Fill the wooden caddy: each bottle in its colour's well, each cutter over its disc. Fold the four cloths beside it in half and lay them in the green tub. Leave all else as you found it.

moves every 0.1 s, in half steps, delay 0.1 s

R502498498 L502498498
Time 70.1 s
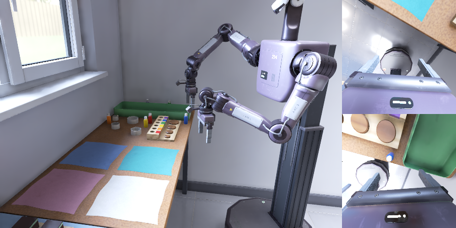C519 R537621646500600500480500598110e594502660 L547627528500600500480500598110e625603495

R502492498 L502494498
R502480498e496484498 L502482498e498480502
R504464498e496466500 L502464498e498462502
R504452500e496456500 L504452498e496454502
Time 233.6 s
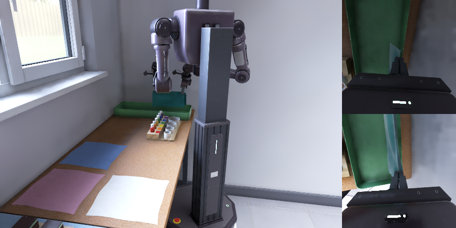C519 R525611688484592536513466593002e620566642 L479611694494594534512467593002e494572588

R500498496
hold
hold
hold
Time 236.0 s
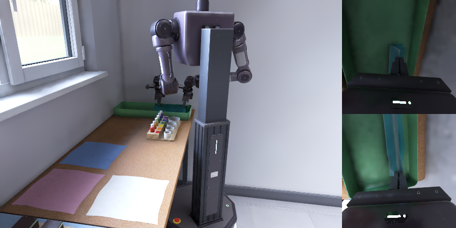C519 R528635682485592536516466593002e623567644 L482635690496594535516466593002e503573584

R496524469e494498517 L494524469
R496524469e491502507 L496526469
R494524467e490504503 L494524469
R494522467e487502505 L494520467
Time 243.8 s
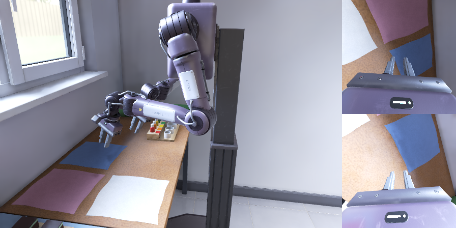C519 R458618528462592503424467555031e521563604 L431618489468594511424467556024e530571444

R448524530499486492500 L470524519499486492500e444514515
R441530537501486488500 L465528520497486490500e439512525
R439532539501486488500 L461530522497484490500e438510533
R437532539501484488500 L461532522499484490500e441508535
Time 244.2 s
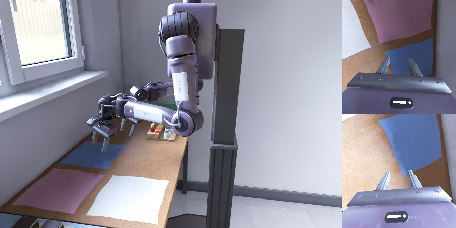C519 R446624534469595500416473547050e536570589 L423624494473596506416473548050e519573446

R437530539501484490500 L463530524499484490500e445504538
R437530539501486490500 L465530524499484490500
R437530537503486488500 L465530524499484490500
R437530535503484488500 L465532522499484488500
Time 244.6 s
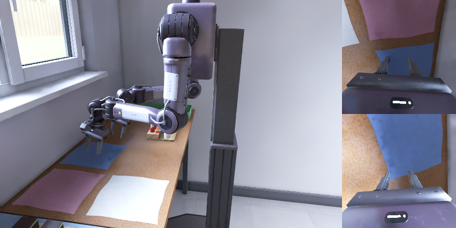C519 R432632543479598497409481537050e532574572 L414632499480598503409481537050e506574454

R440534531504486486500 L463534522499484488500
R442540527504488484500 L465540520500486486500
R445546524504488482500 L466546518500488482500
R455542519504490482500 L472544515500490484500
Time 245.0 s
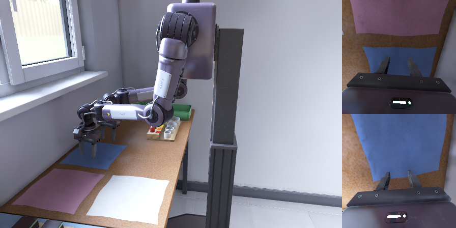C519 R418641549491600498404491526050e514573567 L406641503491600500404492526050e494572465

R468532514504494486500 L480532512499494488500
R483518508503496492500 L491518505501496492500
hold
R504498500
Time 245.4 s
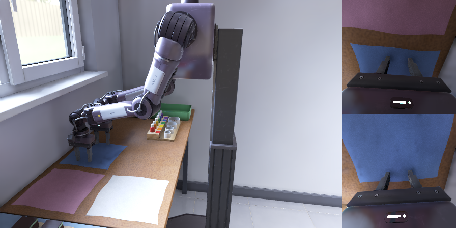C519 R411647552500600500402500521050e498568566 L401647506500600500402500521050e482567472

L504498498
hold
hold
hold
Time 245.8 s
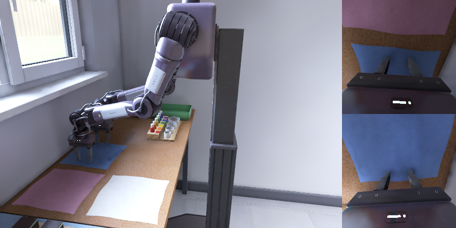C519 R412647552500600500402500521050e498568566 L402647505500600500402500521050e482567473

R504504500 L504502500e493498495
R506508499 L504506498e491498493
R508510499 L504510496e490498497
R506508501 L504510498e490496499
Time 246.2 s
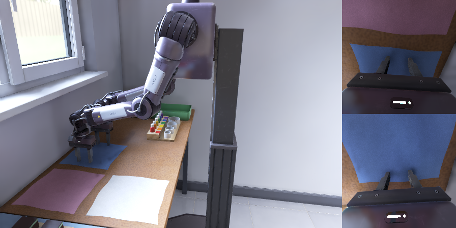C519 R412648552500600500402500521050e498568566 L402648506500600500402500521050e482567472

Le492496501
hold
hold
R502498498
hold
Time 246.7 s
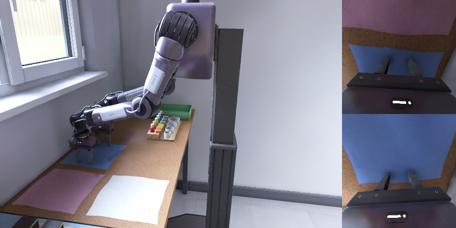C519 R413650552500600500402500521050e498567566 L402650505500600500402500521050e482567471

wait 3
R502500500
L502500500
R502502500 L502502500
L502502500
L502504500
R502504500
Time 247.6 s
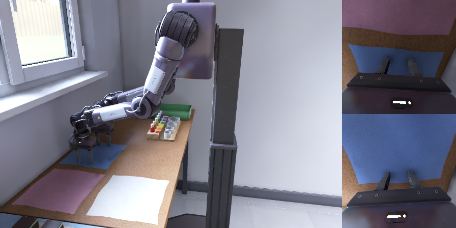C519 R412650552500600500402500521050e498567566 L402650505500600500402500521050e481567471

hold
hold
L502502500500500500500
R502506500
hold
hold
R502504500500500500494 L502504500500500500494
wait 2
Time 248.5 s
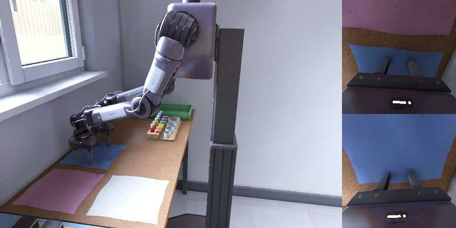C519 R412650552500600500402500521050e497567566 L402650505500600500402500521050e481566471

L502502500
R502504500500500500494
L502502498500500500494
R504504500500500502494
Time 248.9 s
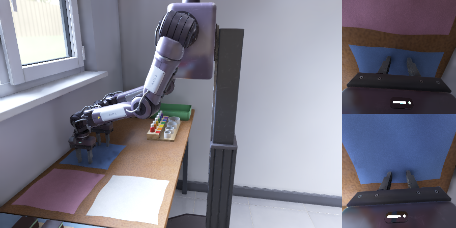C519 R412650552500600500402500521039e497567566 L402650506500600500402500521039e481566471

L504504498500500500494
R504504500500500500494
L502504498500500500494
R502504500500500500494
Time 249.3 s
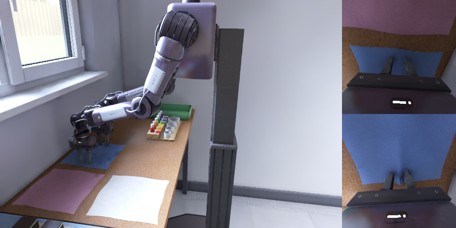C519 R413650552500600500402500521028e497567566 L402650506500600500402500521028e481566471

L502504500502500500494
R502506500500500500494
L502502498500500500494
R502506500500500500494
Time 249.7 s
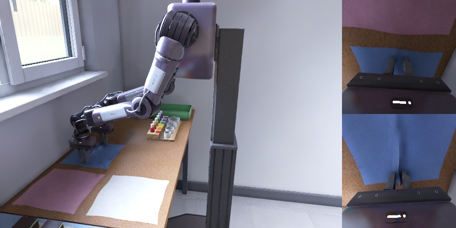C519 R413650552500600500402500521017e497567566 L402650506500600500402500521016e481567471

L500504498500500500494
R502504500500500500497
L502504498500500500497
R504506500500500500497
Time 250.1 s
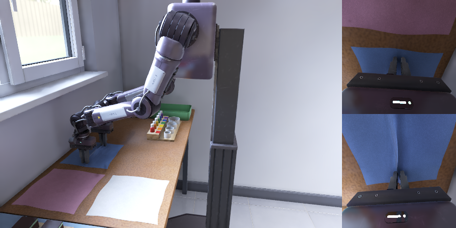C519 R412650552500600500402500521007e497567566 L402650506500600500402500521006e481566471

L502504498500500500497
hold
hold
R504506500500500500497
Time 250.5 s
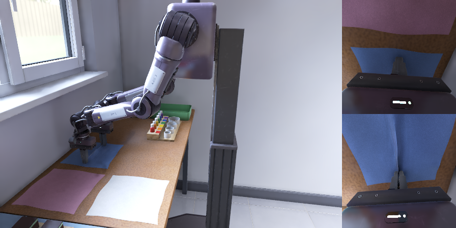C519 R412650552500600500402500521002e497567566 L402650506500600500402500521000e481566471

hold
hold
R504506500500500500504
hold
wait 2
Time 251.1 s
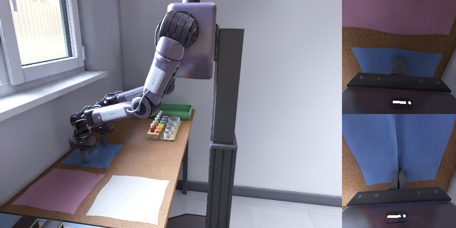C519 R412650552500600500402500521002e497567566 L402650506500600500402500521000e481566471

R504504500 L502506498
hold
R504506500 L502504498
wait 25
L502506498
hold
L502504498
hold
hold
L504494498
L504486498
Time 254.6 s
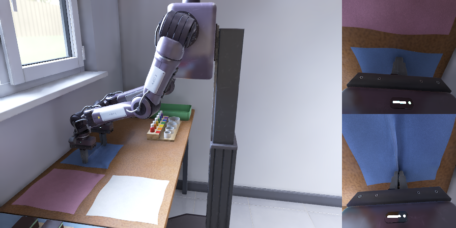C519 R412650552500600500402500521002e497567566 L402650506500600500402500521000e481566471

L502488498
L502494500
hold
hold
hold
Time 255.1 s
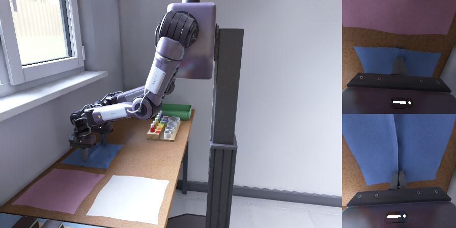C519 R412650552500600500402500521002e497567566 L402648506500600500402500521000e482567471

hold
L500500498
hold
L500500500
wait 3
L502498498500500500540
L502498498500500500540
L502500498500500500540
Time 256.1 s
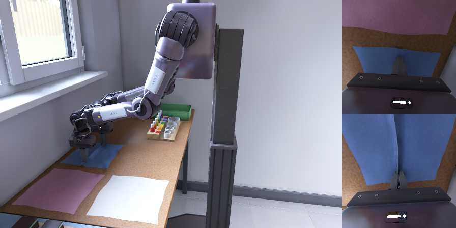C519 R412650552500600500402500521002e497567566 L402648506500600500402500521000e482567471

L502500500500500500540
L502500500500500500540
L500498500500500500535
hold
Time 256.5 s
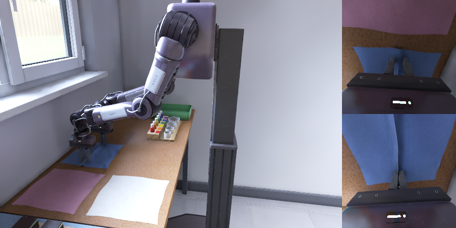C519 R412650552500600500402500521002e497567566 L402648505500600500402500521029e482567471

hold
hold
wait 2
L502502500
L502508500
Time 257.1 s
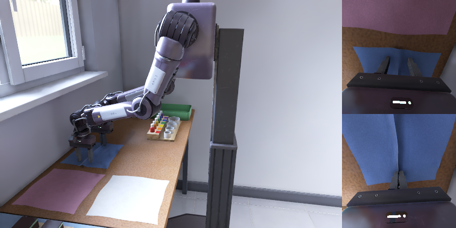C519 R412650552500600500402500521002e497567566 L402648505500600500402500521050e482567471

L502510500
L500508498
L500504498
hold
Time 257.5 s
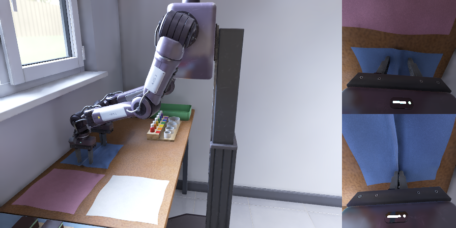C519 R412650552500600500402500521002e497567566 L402650506500600500402500521049e481566472

hold
hold
L502504498
L502506498
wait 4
L502504498
hold
hold
L502506498
hold
hold
hold
L502506498500500500494
hold
hold
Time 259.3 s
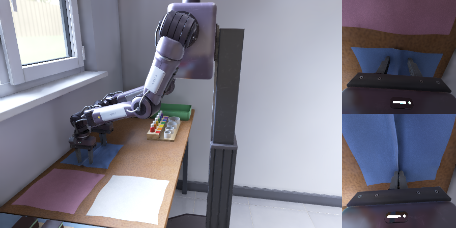C519 R412650552500600500402500521002e497567566 L402650506500600500402500521050e481566472

hold
L502504498500500500494
hold
L502506498500500500494
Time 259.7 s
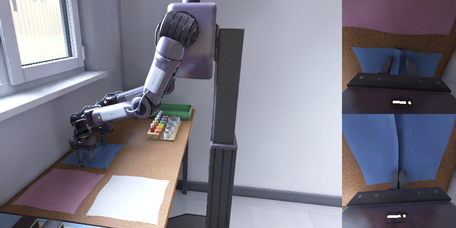C519 R412650552500600500402500521002e497567566 L402650506500600500402500521039e481566472

hold
L502506498500500500494
hold
L502506498500500500494
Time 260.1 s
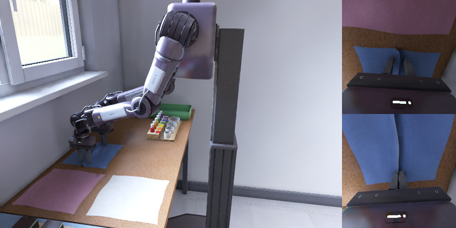C519 R412650552500600500402500521002e497567566 L402650506500600500402500521028e481566472

hold
L504506498502500500494
hold
L504506498500500500494
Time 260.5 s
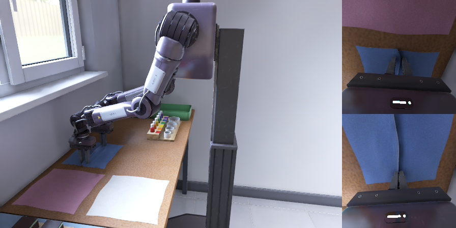C519 R412650552500600500402500521002e497567566 L402650506500600500402500521017e481566472

hold
L502506498500500500496
hold
L502506498500500500497
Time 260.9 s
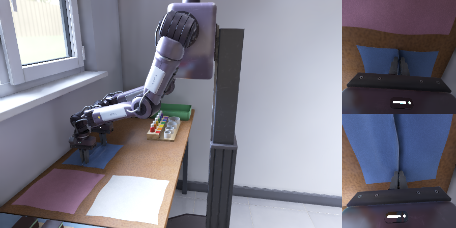C519 R412650552500600500402500521002e497567566 L402650506500600500402500521006e481566472

hold
hold
hold
L502506498500500500497
hold
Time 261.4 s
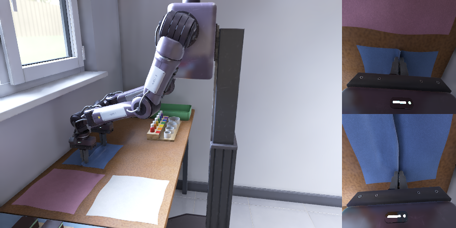C519 R412650552500600500402500521002e497567566 L402650506500600500402500521002e481566472

hold
L502504498500500500504
hold
L502506498
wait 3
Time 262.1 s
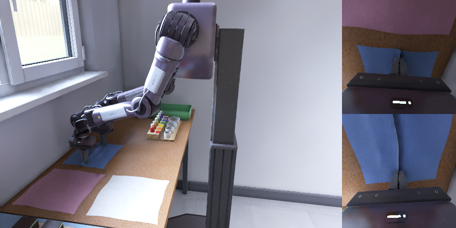C519 R412650552500600500402500521002e497567566 L402650506500600500402500521002e481566472

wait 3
R504502500 L502502498
R504490500e498486500 L502490498e496484502
R504472500e496466500 L502472498e496466502
R504454500e496456500 L502454498e496456502
R506450501e496456500 L506450499e498456502
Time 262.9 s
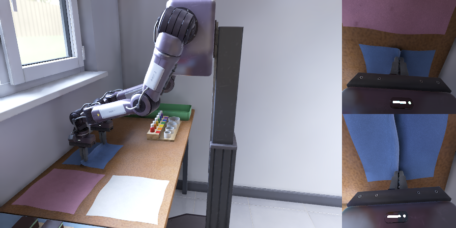C519 R412646552500600500402500521002e498564566 L402646506500600500402500521002e481563471

R504454500e494456499 L506454499e496456502
R502464500e490454501 L502464498e490454503
R500482500e488466501 L500482498e487466505
hold
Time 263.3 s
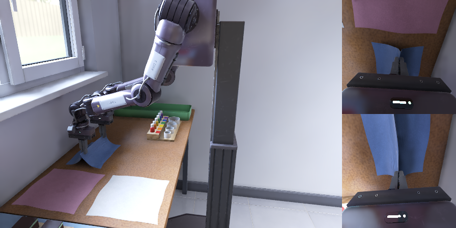C519 R413637552500600500402500521002e498555566 L402637506500600500402500521002e482554471

hold
hold
R504496498
hold
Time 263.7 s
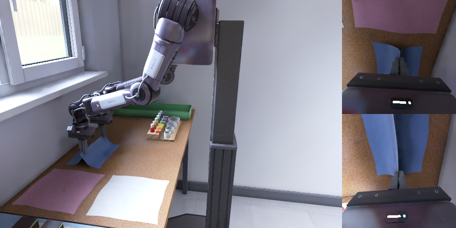C519 R412637552500600500402500521002e497554566 L402637506500600500402500521002e482553472

R502488500500500504500 L502488498502500504500
R502476500499500508500 L500476498501502508500
R504462498498500514500 L502462498500502514500
R504450498498500520500 L504448500502500518500
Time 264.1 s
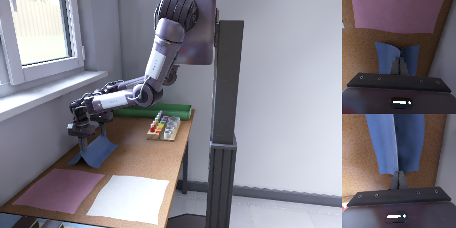C519 R412633552496600499402496521002e500555567 L402634505495600500402495522002e484554470

R502444500497500522500 L504442500501500522500
R502442500497500524500 L502442498501500522500
R511446495498502520500 L504446496500502518500
R522448488496506516500 L509448493500506514500
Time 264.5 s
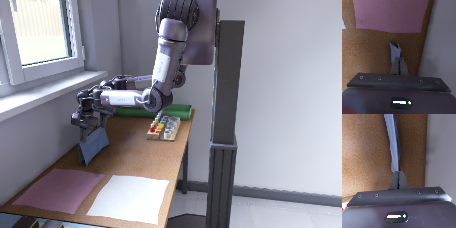C519 R413621552479598497404480522002e512558569 L403621505479598502405480522002e493558463

R528448485496508514500 L511450489498510514500
R530448483496510514500 L511450489498510514500
R532456484497514512500 L511454489499512510500
R536466482497516508500 L509464491499518506500
